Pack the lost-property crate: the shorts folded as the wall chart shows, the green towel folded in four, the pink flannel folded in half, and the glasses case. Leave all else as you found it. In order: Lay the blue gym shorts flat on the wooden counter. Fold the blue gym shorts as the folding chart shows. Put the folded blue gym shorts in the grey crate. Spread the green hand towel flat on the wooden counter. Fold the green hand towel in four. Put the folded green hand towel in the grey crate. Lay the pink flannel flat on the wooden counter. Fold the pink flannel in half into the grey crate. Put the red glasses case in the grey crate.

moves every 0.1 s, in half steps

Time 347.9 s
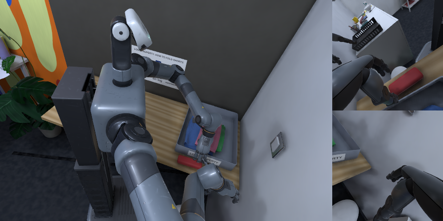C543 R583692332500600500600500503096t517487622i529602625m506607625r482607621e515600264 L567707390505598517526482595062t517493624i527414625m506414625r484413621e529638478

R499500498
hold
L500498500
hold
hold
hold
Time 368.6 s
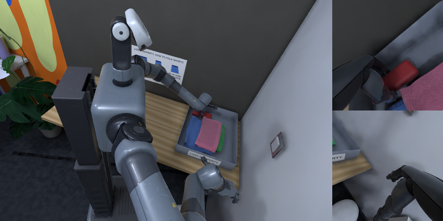C543 R583692332500600500600500503096t517487622i529602625m506607625r482607621e515599264 L595729494497600491468490406047t518486624i526423624m506423625r485424621e504649494

L500504500
L499504498
L499504498
L500504500t500486498i500507499
L500504500
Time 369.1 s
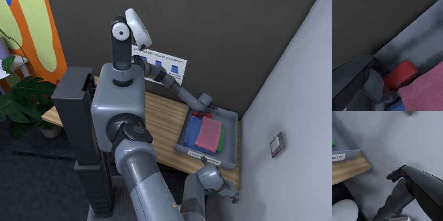C543 R583692332500600500600500503096t517487622i529602625m506607625r482607621e515599264 L595731494497600491468490406047t517486624i526423624m506423625r485424621e504650493

L500504500
L498506501
L498506501
L500498500
hold
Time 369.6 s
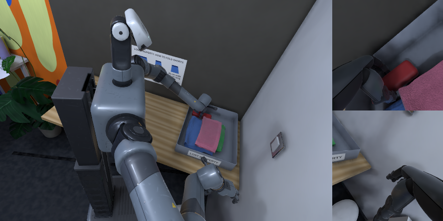C543 R582692332500600500600500503096t517487622i529602625m506607625r482607621e515599264 L595731494497600491468490406046t517486623i526423624m506423625r485424621e505650493

L500500500
hold
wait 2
Lt500489499i500506500m500504499
Lt500496500i500502500m500501500r500501500
Lt500501500i500499500m500499500r500499500
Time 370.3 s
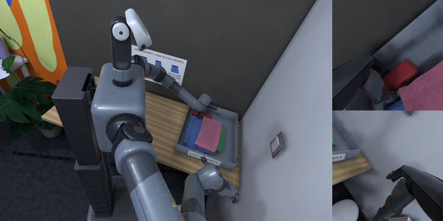C543 R583692332500600500600500503096t517487622i529602625m506607625r482607621e515599264 L595731494497600491468490406047t517486623i526422625m506423625r485424621e504650493

Lt500501500m500499500
Lt500501500i500498500m500498500r500498500
Lt500502500i500498500m500498500r500497500
Lt500504500i500496500m500496500r500496500
Lt500503500m500496500r499495500
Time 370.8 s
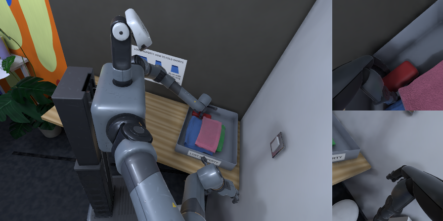C543 R583692332500600500600500503096t517487622i529602625m506607625r482607621e515599264 L595731494497600491468490406054t517489624i527419625m506419625r484420621e504650493

Lt500501500
hold
hold
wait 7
L500494500
L500488500
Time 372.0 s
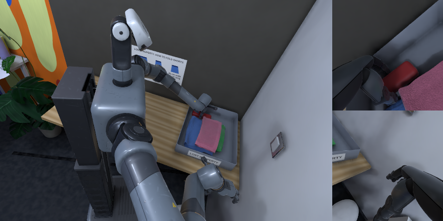C543 R583692332500600500600500503096t517487622i529602625m506607625r482607621e515599264 L595730494497600491468490406057t517490624i527417625m506417625r484417621e504650493

L498482501
L497476499
L499468498502500499500
L500464500
L500464500
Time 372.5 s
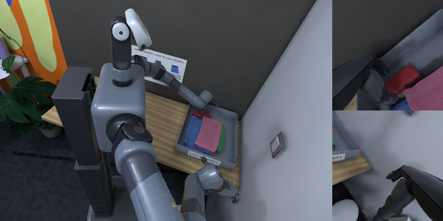C543 R582692332500600500600500503096t517487622i529602625m506607625r482607621e515599264 L595723494497600492467491406057t517490624i527417625m506417625r484417621e503647495

L500464500
L500464500502500499500
L499464498
L498464497
L498464497502500499500
